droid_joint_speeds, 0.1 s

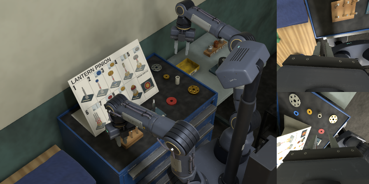R joints -1 25 4 59 -12 103 62, 490 -258 234, -11 17 -98, -85 -52 0, 41. L joints 64 -10 60 107 -12 78 -17, 336 275 165, -1 0 -100, -27 -96 0, 16. Torso joints 535. Base. Camera -466 896 1504, 52 -47 -72, -69 -72 -3

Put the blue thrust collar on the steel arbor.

[0.06, 0.19, -0.08, -0.16, 0.23, -0.19, 0.49, 0.63, -0.57, 1.16, 0.58, -0.04, -1.04, 0.13, 1.22, 0.85, 0.000, 0.000, 0.000, 0.00]
